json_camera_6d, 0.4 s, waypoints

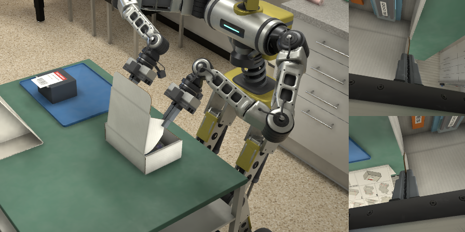R -171 -72 1759, -56 83 0, 67 45 -60, 2. L -31 23 1627, -58 81 2, 61 46 -64, 2. Base. Camera 1093, 4 -83 -56
{"right": {"position": [-0.171, -0.072, 1.759], "rotation": [0.496, 0.332, 0.803, 0.668, 0.445, -0.597], "gripper": 0.002}, "left": {"position": [-0.031, 0.023, 1.627], "rotation": [0.534, 0.360, 0.765, 0.614, 0.456, -0.644], "gripper": 0.002}, "base": [0.000, 0.000, 0.000]}

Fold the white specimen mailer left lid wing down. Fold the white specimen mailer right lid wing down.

{"right": {"position": [-0.150, -0.054, 1.782], "rotation": [0.402, 0.565, 0.720, 0.586, 0.445, -0.677], "gripper": 0.000}, "left": {"position": [-0.019, 0.035, 1.659], "rotation": [0.316, 0.503, 0.805, 0.703, 0.446, -0.554], "gripper": 0.000}, "base": [0.000, 0.000, 0.000]}
